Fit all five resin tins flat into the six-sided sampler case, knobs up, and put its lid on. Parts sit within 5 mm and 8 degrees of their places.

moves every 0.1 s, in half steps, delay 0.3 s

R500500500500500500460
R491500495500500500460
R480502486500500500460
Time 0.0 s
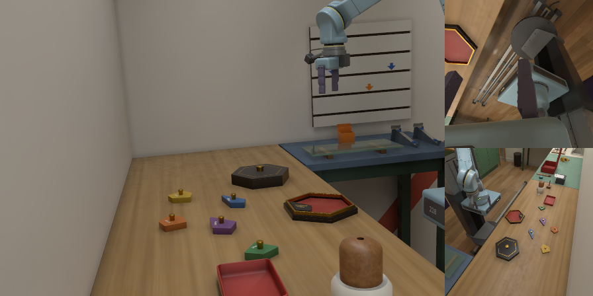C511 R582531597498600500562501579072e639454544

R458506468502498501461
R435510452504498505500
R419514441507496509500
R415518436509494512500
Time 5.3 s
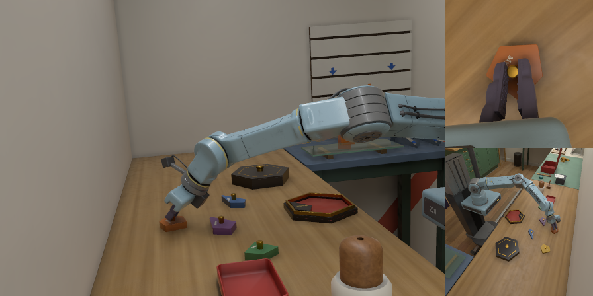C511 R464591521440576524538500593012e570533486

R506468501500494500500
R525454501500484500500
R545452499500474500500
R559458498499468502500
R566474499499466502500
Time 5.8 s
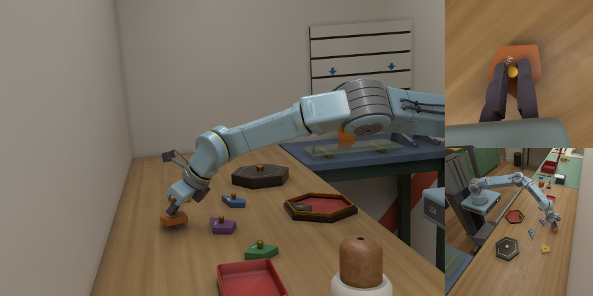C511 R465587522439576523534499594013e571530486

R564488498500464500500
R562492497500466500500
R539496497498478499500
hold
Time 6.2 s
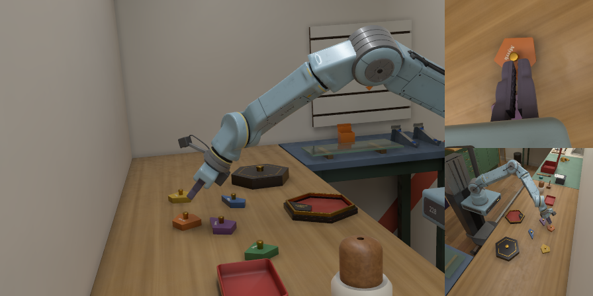C511 R478580522435576508511499599000e578505493

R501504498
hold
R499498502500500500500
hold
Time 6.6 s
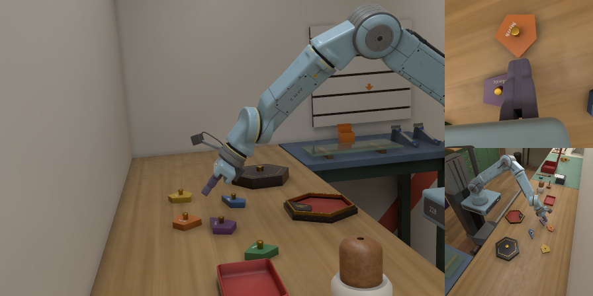C511 R485579521435576499498500600000e582492506

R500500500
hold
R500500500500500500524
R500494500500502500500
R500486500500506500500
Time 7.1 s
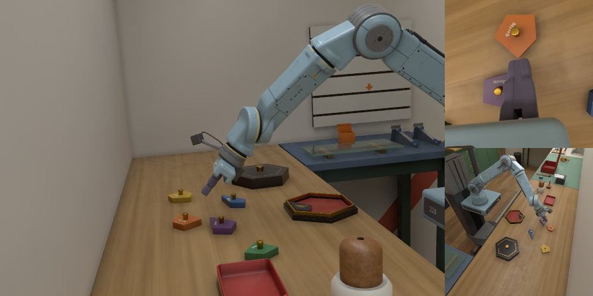C511 R485579521435576499498500600000e582492506

R497486498500512500500
R489492496501518498500
R482502494501524498500
R480512495501528498500
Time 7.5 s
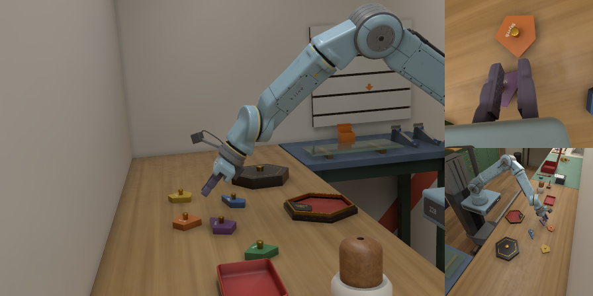C511 R485577521435576501501500600024e583492502

R480520498500526500500
R482526499500522500500
R487524502500518500500
R492518502500510500500
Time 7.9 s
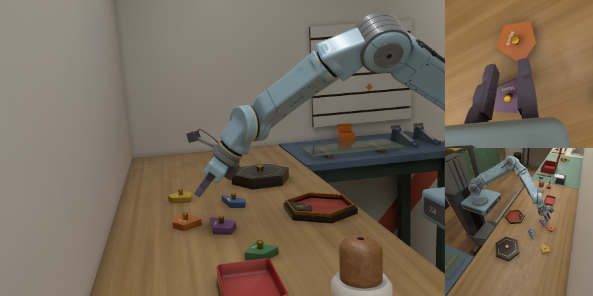C511 R482577520437577511516500599024e582500491

R497512501500504500500
hold
hold
hold
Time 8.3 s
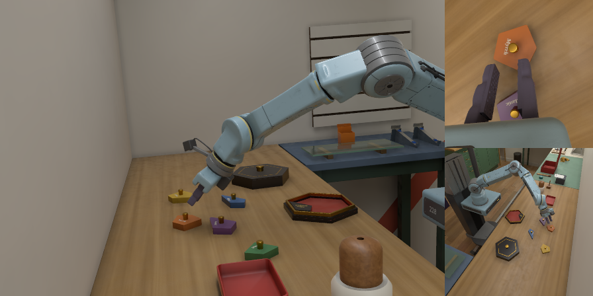C511 R478582520439577519529500596024e580510484

R497500501
R492510502
R486520504
R481528505
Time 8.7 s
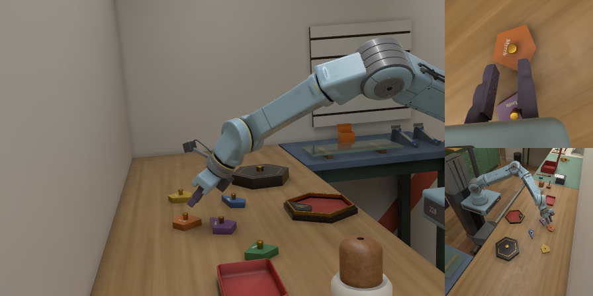C511 R478583520439577519529500596024e579511483

R478530506
R481526505
R485520503
R488512500
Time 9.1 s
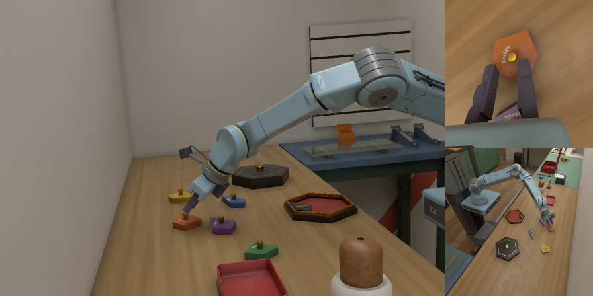C511 R475587521439577519529500596024e577515484

R495508501
R497502501502500501500
hold
hold
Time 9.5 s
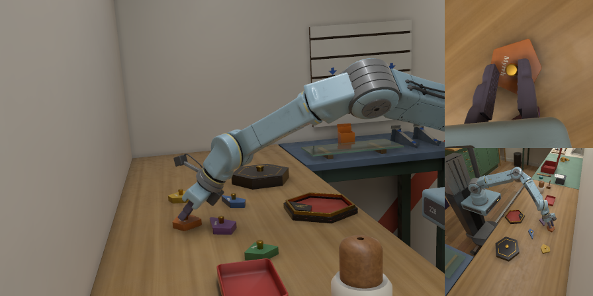C511 R472591522439577519529500596024e574520486

R500500500500500500476
hold
hold
hold
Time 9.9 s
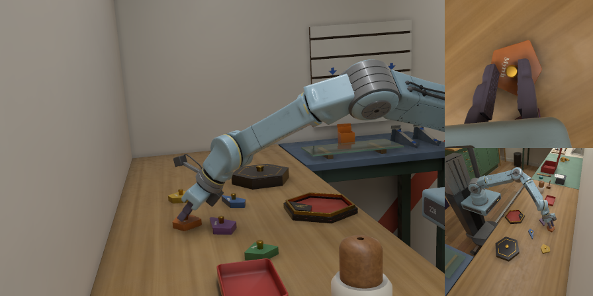C511 R472591522438576520529499596024e574521486

hold
hold
hold
hold
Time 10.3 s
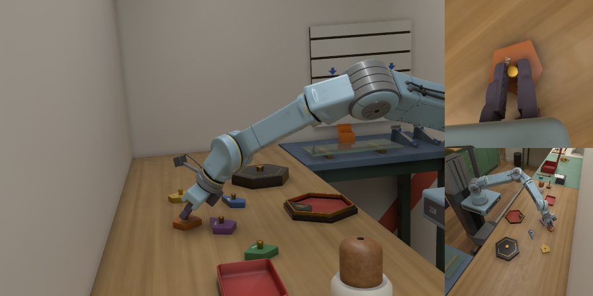C511 R472591522438576520529499596012e574521486

R500484500
R503466499500498500500
R517444499500490500500
R535434500500482500500
R552450503500474500500
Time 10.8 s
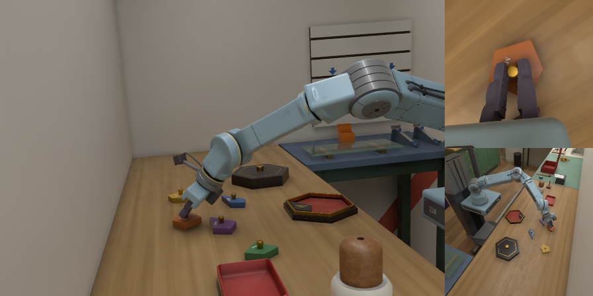C511 R472589522438576520529499596012e574521486

R563480500500470500500
R561496499500472500500
R552498498498476499500
R545500499498478499500
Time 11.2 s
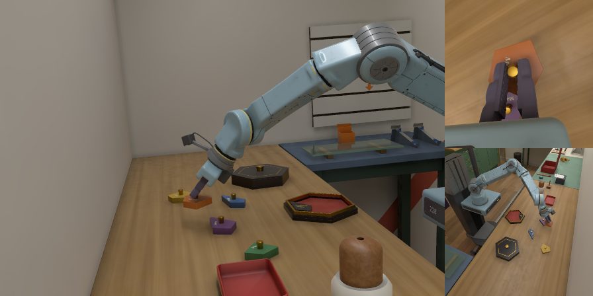C511 R482579522436576509511499599012e581498496

R545500499500478500500e518460564
R549500499500476500500e521470531
R556502496500472500500
R561500499502470501500
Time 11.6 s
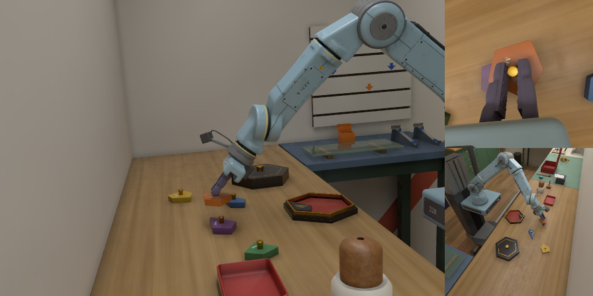C511 R492579522436577499497499600012e585487510

R568500498502466501500
R575502498500464500500
R580500498500462500500
R583502498501460498500
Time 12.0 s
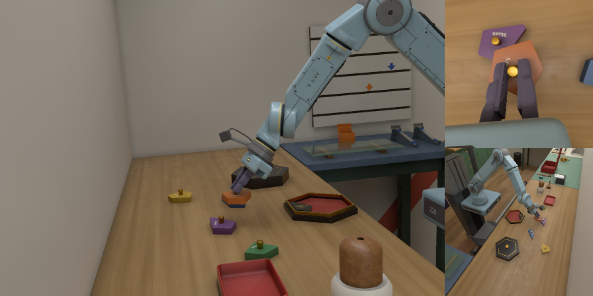C511 R505579521437577485475499597012e590481514

R581502497501462498500
R581502497500462500500
R583500498500460500500
R583502498501460498500
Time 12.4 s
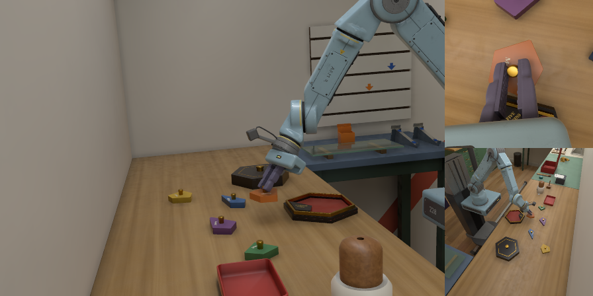C511 R522579520444577469450498586012e596475519

R580502498501462498500
R576502496501464498500
R568502498500468500500
R554508499498474499500
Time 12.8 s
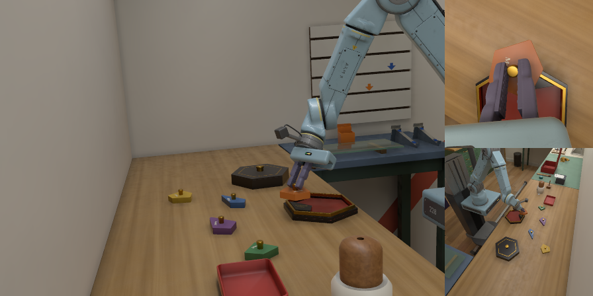C511 R540579519455577454427498569012e601470526

R533520499499482497500
R516528500501492498500
R505526499
R502516501
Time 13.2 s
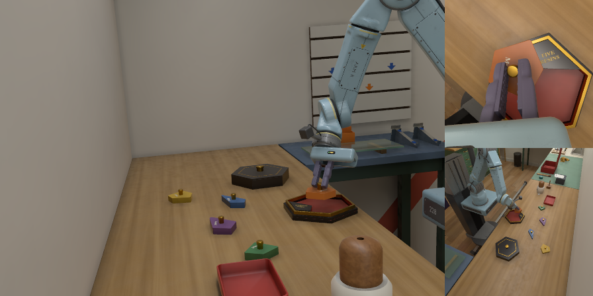C511 R553580519466577445414499552012e604468530

hold
hold
hold
R500502500
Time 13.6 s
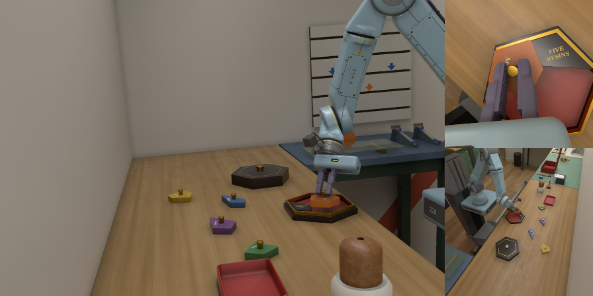C511 R554585519468577445413499550012e600471531

R501506498501500498500
R504510498
R503510499
R500508500
R500506500
R500506500
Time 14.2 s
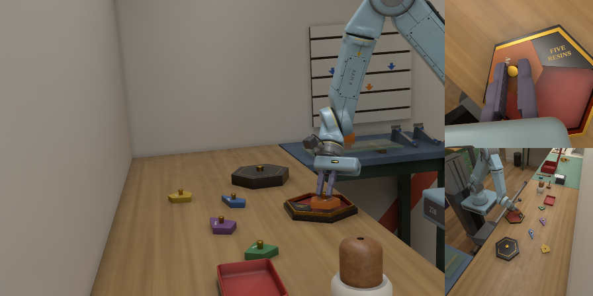C511 R555586518468578446413500550012e600471531

R500508500
R500508500
R498510499
R498510496
